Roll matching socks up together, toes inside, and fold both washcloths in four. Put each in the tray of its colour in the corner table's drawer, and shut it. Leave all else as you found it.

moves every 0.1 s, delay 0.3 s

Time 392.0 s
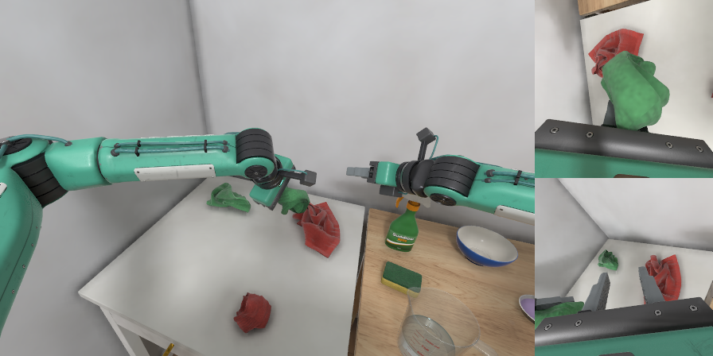C532 R556582388456542579588536530044e641546273 L511596377533583545450556434010e402549339 E512532

R501516502493505494500 L499519481e498510500
L500507493
hold
hold
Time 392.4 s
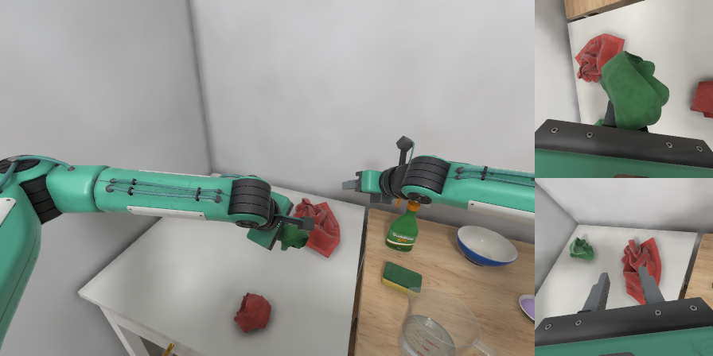C532 R557594390472560575595527515044e635543280 L510611364535581548453559435010e399558338 E512532

hold
R499499499
hold
L499498500
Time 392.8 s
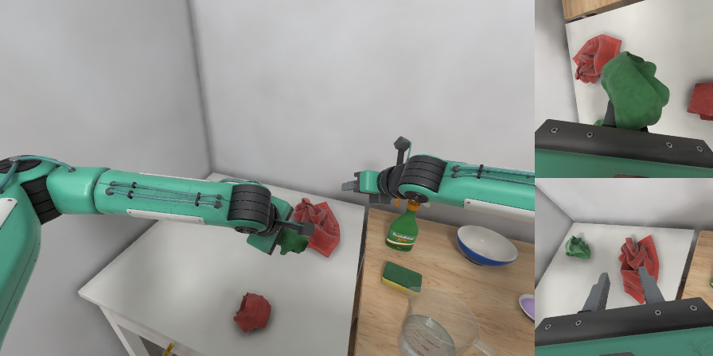C532 R557595390472561574595526514044e634543282 L510611363535581548453559435010e399558339 E512532

hold
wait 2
R500501499499500499500 L500502497
R500513500494503496500 L500514486501500500500
R499525502489505492500 L500527474503500499500
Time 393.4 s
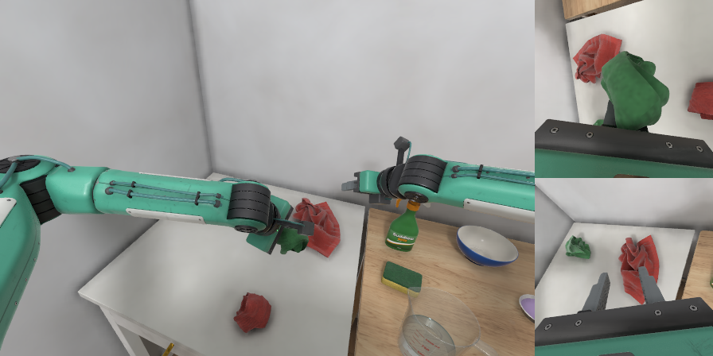C532 R557595390472561574595526514044e634543282 L510611364535581548453559435010e399558339 E512532

R496531503486504491500e475495524 L500532470503500498500
R495530503485502492500e473495524 L501529470502500498500
R494529502484501493500 L503525472
R493529500483500494500 L504523474502500499500
